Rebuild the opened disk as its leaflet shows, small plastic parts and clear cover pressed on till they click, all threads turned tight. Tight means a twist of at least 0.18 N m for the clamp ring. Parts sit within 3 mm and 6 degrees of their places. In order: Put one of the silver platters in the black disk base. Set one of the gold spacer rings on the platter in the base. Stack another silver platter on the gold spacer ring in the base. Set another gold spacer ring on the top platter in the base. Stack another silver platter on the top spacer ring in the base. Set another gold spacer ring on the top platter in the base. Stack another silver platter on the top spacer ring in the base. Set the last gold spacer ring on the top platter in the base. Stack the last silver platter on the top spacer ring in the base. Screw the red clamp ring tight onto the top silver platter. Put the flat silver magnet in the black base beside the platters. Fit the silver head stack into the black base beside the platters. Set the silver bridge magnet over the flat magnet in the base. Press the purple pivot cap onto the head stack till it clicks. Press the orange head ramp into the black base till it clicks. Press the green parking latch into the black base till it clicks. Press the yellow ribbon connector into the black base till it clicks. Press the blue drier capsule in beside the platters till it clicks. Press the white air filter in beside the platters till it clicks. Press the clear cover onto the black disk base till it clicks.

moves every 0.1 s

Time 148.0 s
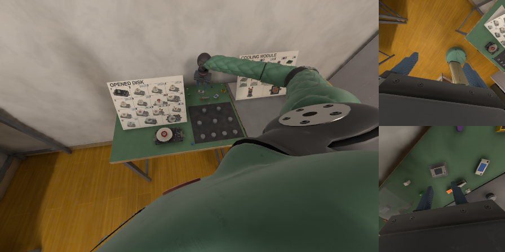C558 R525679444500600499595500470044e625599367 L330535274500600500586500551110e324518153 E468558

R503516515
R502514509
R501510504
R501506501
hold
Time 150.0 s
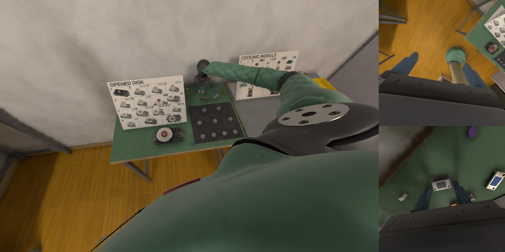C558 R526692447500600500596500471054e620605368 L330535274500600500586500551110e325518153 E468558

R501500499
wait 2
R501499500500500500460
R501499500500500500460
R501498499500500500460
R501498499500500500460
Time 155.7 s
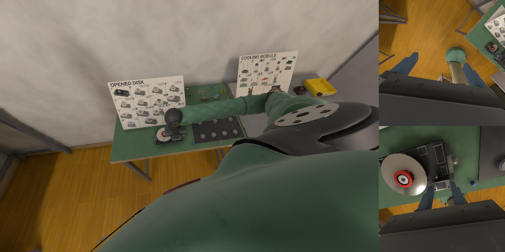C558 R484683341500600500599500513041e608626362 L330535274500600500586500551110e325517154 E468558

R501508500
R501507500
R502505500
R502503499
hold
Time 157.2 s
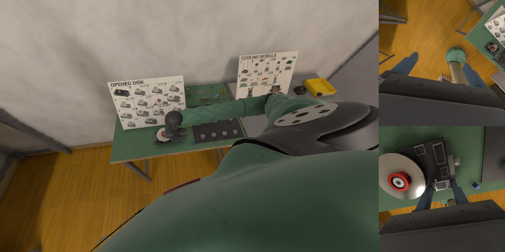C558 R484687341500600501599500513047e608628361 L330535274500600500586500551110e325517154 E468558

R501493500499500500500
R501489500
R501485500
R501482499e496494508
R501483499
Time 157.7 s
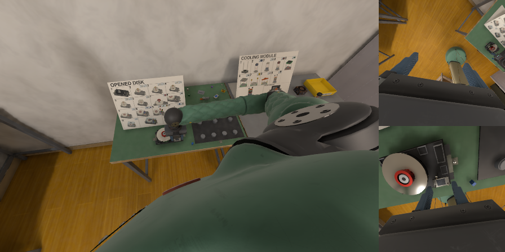C558 R484681341500600500599500513047e608625362 L330535274500600500586500551110e325517154 E468558

R501485500
R501489500
R501492500
hold
hold
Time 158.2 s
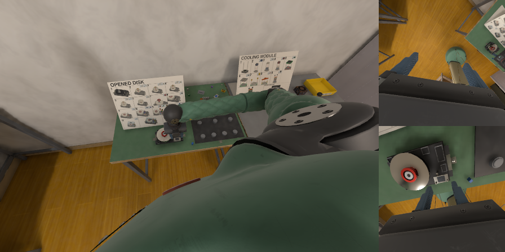C558 R484676341500600500599500513047e608624364 L330535274500600500586500551110e325517154 E468558

hold
Re496496505
Re495487512
Re494481517
Re493479518
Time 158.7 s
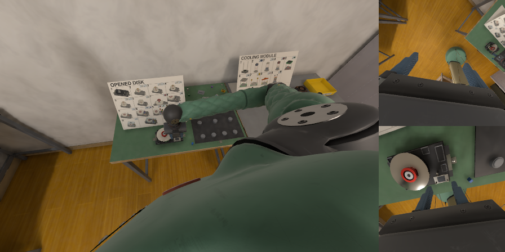C558 R483676341500600500599500513047e607619368 L330535274500600500586500551110e325517154 E468558

Re493478518
Re492478517
Re491479517
Re491479516
Re491479516
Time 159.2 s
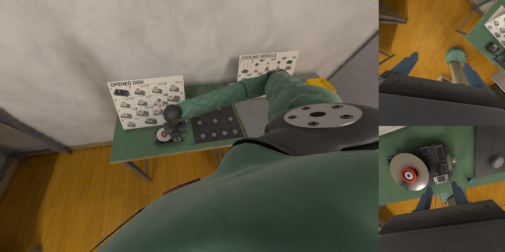C558 R484676341500600500599500513047e604608376 L330535274500600500586500551110e325518154 E468558

Re490479515
Re490479515
Re489478514
Re488478514
Re488478514
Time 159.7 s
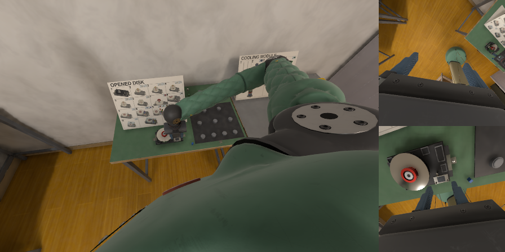C558 R484676341500600500599500513047e600596383 L330535274500600500586500551110e325517153 E468558

Re487478514
Re487478513
Re485478512
Re485477512
Re484476512
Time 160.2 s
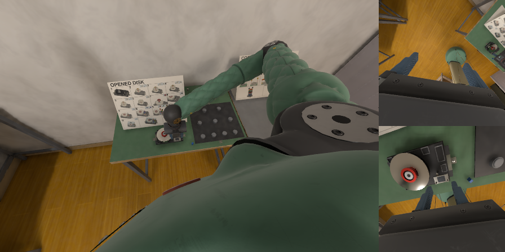C558 R484676341500600500599500513047e594585390 L330535274500600500586500551110e325517153 E468558

Re483477511
Re483478510
Re482477510
Re480475510
Re481474510
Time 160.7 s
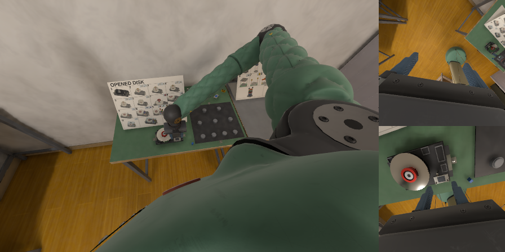C558 R484676341500600500599500513047e587572395 L330535274500600500586500551110e325518153 E468558

Re482478508
hold
hold
hold
R505498503500501500482
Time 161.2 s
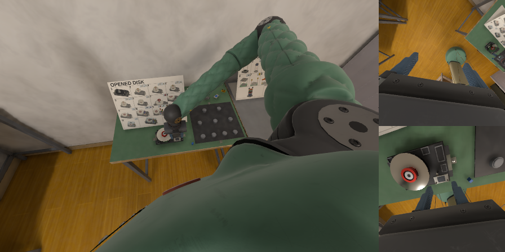C558 R484676341500600500599500513047e583566397 L331535274500600500586500551110e325517153 E468558

R508497508500504500500
R514496517500509500500e520493496
R521496527500513500500e531492492
R528497536500518500500e542491488
R532498541500522500500e546492485
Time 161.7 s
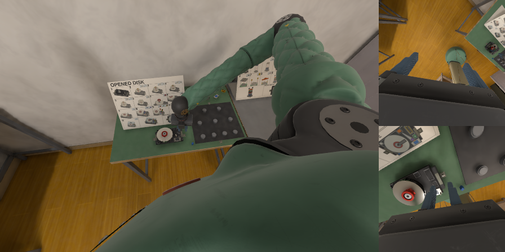C558 R494675354500600500600500490029e597563393 L331535274500600500586500551110e325518153 E468558

R534497545500524500500e545491483
R533497547500525500500e544492482
R531497547500525500500e536493483
R530498550500525500500e531494484
R526499551501525500500e523497487
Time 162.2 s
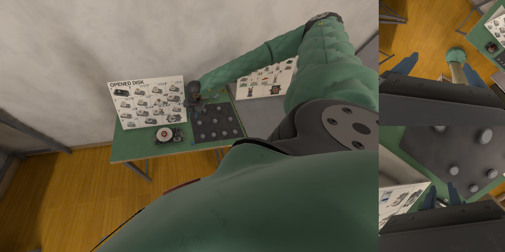C558 R510674379500600499585500448029e619559382 L330535274500600500586500551110e324518153 E468558

R524499552501525500500e517497490
R521500553500525500500e511496494
R519501553500524500500e506498497
R519501555501525500500e502499499
R518502552501524500500
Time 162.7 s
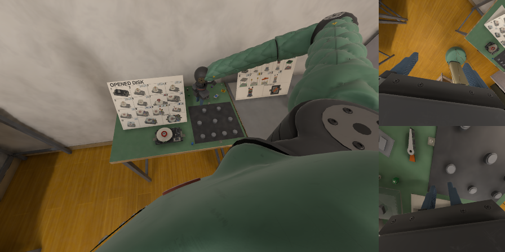C558 R520675407500600500554500416029e627557378 L330535274500600500586500551110e324518153 E468558

R516504549500523500500
R515508545500521500500
R513511538501519500500
R510514529501516499500
R507516520500512500500e485505509
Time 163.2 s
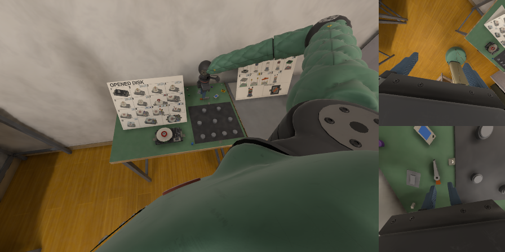C558 R527681427500600499522499402029e625560379 L330535274500600500586500551110e324518153 E468558

R504515511500509500500
R503510505501506500500
R501505501
R501502500
R501500499500500500500
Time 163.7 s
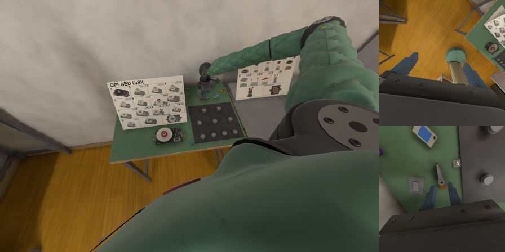C558 R528685430500600500515500401029e622561380 L330535274500600500586500551110e324518153 E468558

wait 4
R500498499
hold
hold
R500499499
hold
hold
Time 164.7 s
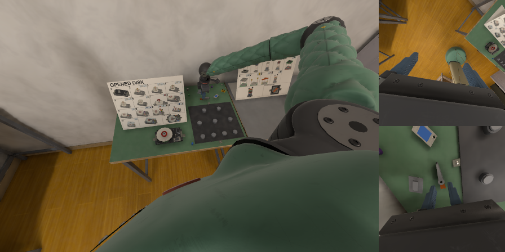C558 R527685430500600500515500401029e622561380 L330535274500600500586500551110e324518153 E468558

R502502499
R502506498500501500500
R502509498
R501510499
R501509500
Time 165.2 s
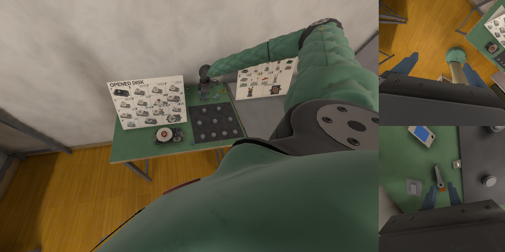C558 R528689429500600500514500401029e621563381 L330535274500600500586500551110e324518153 E468558

R501507500
hold
R500500499
hold
hold
R501498499500500500471
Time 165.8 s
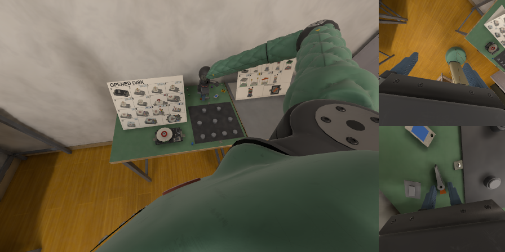C558 R528691429500600500514500401029e620564381 L330535274500600500586500551110e324518153 E468558

hold
hold
hold
hold
R500494499
R500489499501499500500
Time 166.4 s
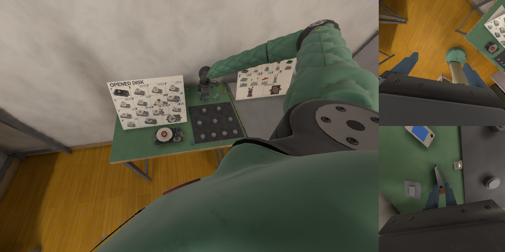C558 R528691429500600500514500401016e621563381 L330535274500600500586500551110e325518153 E468558

R499479496501496500500
R498470491500491500500
R495466481499484500500e505488498
R491467471500478500500e505487498
R487474461500475500500
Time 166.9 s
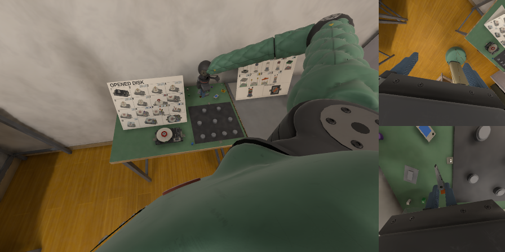C558 R525677422500600500535500406016e626558378 L330535274500600500586500551110e324518153 E468558

R483481454500473500500
R482488451499472500500
R481493450499472500500e491500506
R481496449500472500500e486499509
R481497449500472500500
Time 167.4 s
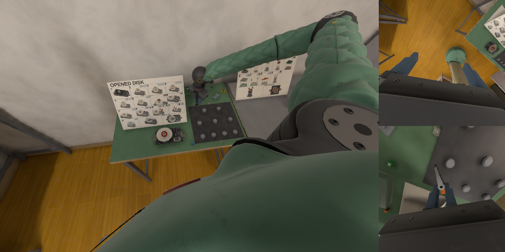C558 R515671398500600500576500435016e625556379 L330535274500600500586500551110e324518153 E468558

R480498449500471500500
R478499450499472500500
R474500451499472500500e468504518
R472501454500472500500e462504520
R470501456500472500500e456502522
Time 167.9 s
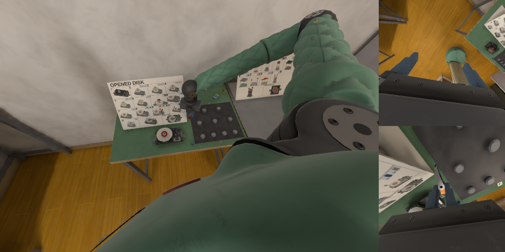C558 R502671372500600500598500482016e613559386 L330535274500600500586500551110e324518153 E468558

R470502457500473500500e453505521
R470501459500474500500e451507519
R473502463499476501500e453505516
R477503467499479501500
R482504474500483500500
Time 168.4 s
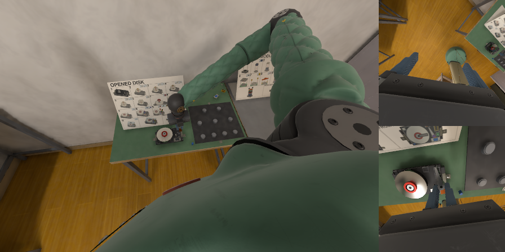C558 R487673352500600500596500527016e591561395 L330535274500600500586500551110e325518153 E468558

R487505481500488500500
R492507487500493501500
R497507493500497501500
R500505497
hold
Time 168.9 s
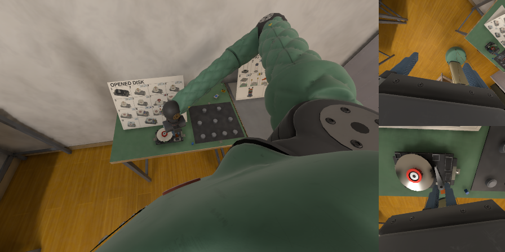C558 R482676346500600500592500539016e583564397 L331535274500600500586500551110e325517153 E468558

R501500500500500500500
R501499500
hold
hold
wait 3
R502499500
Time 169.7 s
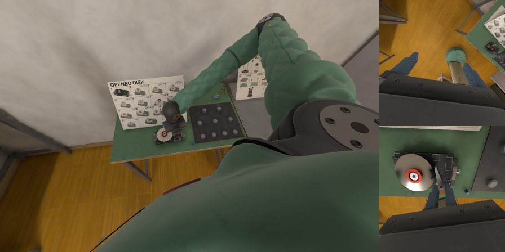C558 R482676346500600500592500539016e583564397 L330535274500600500586500551110e325518153 E468558

R503499500
hold
hold
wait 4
R501502500500501500500
R500504500500503500500
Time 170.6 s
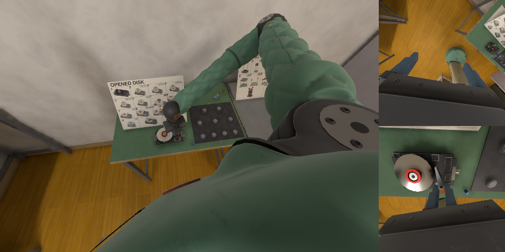C558 R482677346500600500592500538016e583565397 L330535274500600500586500551110e325518153 E468558

R500507500
R501508499e492504501
R502509499e491503501
R501508499
R501507499
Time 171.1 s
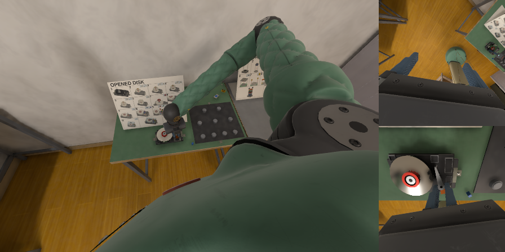C558 R482681346500600500593500536016e581567397 L330535274500600500586500551110e325518153 E468558

R502507500
R502505500
R501503499
R501501499
hold
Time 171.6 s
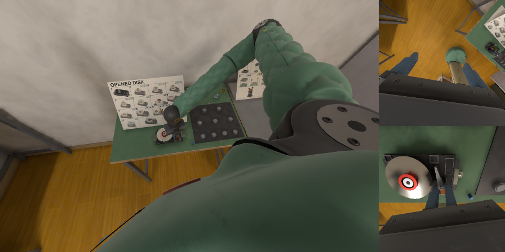C558 R482684347500600500593500536016e581569397 L330535274500600500586500551110e325518153 E468558

hold
R502500500500500500510
R502500500500500500506
hold
R501499499
R501498499
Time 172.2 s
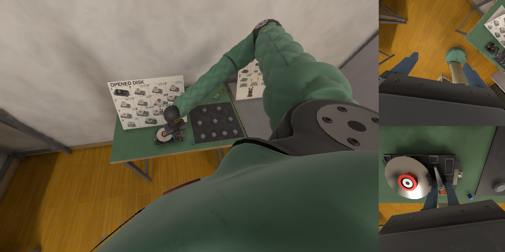C558 R482684346500600500593500536022e581569397 L330535274500600500586500551110e325517153 E468558

R501497499
R502493500
R502487500
R505483505500499500500
R511481513e515483499
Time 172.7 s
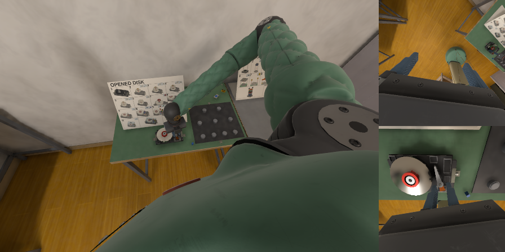C558 R483679348500600500593500537022e583566397 L330535274500600500586500551110e325518153 E468558

R520482524500498500500e527478496
R529484533500497500500e538479491
R534488539500496500500
R536491542500495500500e552496481
R536493544500494500500
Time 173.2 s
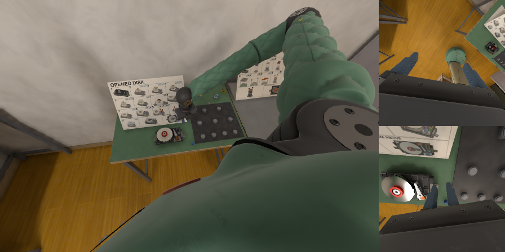C558 R499673366500600500590500543022e605558390 L330535274500600500586500551110e325518153 E468558

R536495544500494500500
R535496543500493500500
R536497543500493500500e529491484
R536498542501493500500e526491485
R536500542501493500500e522494486
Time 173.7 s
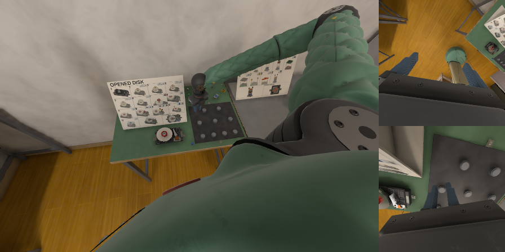C558 R517671389500600500584500554022e625554379 L330535274500600500586500551110e325518153 E468558

R537502543500493500500
R536503542500493500500e518503487
R537503543500493500500e519507486
R536503542501494500500
R535503542501494500500
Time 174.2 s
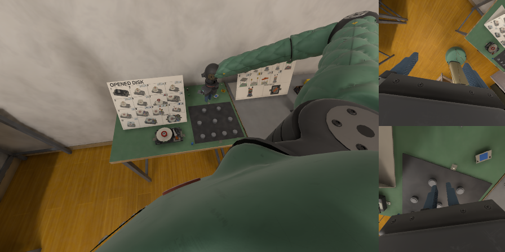C558 R535673411500600500577500564022e636555370 L330535274500600500586500551110e324518153 E468558

R535504542501494500500
R534506540500494500500
R531509537500495500500e495500504
R526512532501496500500
R520514525501497500500
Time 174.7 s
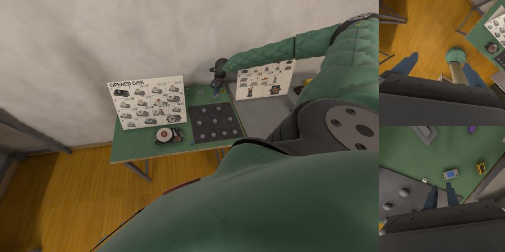C558 R551679430499600500571501571022e639555368 L330535274500600500586500551110e324518153 E468558

R516516517
R510515511500499499500
R505512504
R502508501501499500500
R500503500
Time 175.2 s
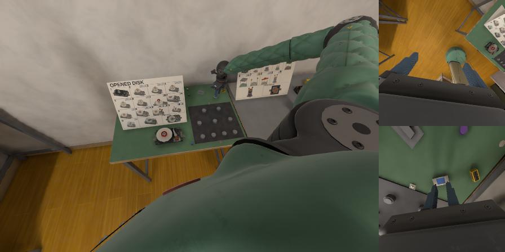C558 R555686435500600500569500572022e636557370 L330535274500600500586500551110e324518153 E468558

R500500499
hold
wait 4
R499498499
hold
R499498498
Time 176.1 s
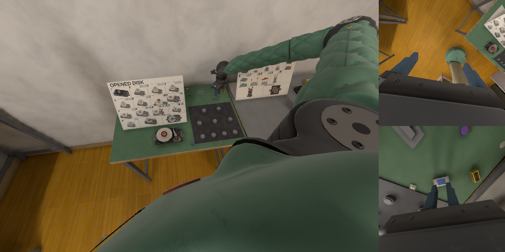C558 R555686435500600500569500572022e636557370 L330535274500600500586500551110e324518153 E468558

hold
hold
R501502499500500500532
R501506499
R501509499
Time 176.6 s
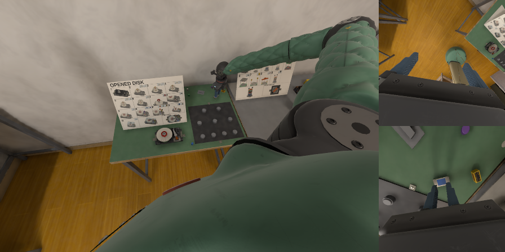C558 R555687435500600500569500572030e636558371 L330535274500600500586500551110e324518153 E468558

R501510499
R501509499
R500508499
R500506499
R500504499
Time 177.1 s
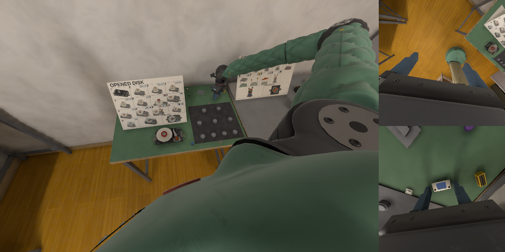C558 R555693434500600500569500572054e634560372 L330535274500600500586500551110e324518153 E468558

hold
R500499499
hold
hold
R500499499500500500460
R500499499500500500460
R500498499500500500460
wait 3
